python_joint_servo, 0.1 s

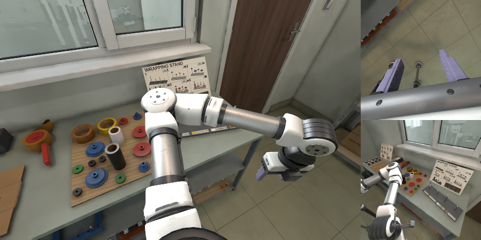R joints -28 98 84 128 87 92 66, 563 -220 175, 12 2 -99, 22 -98 0, 64. Torso joints 581. Base. Camera 252 17 658, 72 15 -67, 20 -98 0
arm.servo_j([-0.483, 1.702, 1.468, 2.242, 1.519, 1.614, 1.158])
arm.gripper.move(0.064)
torso.move(0.581)
base.move(0.000, 0.000, 0.000)

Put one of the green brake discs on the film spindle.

arm.servo_j([-0.620, 1.719, 1.504, 2.304, 1.597, 1.611, 1.096])
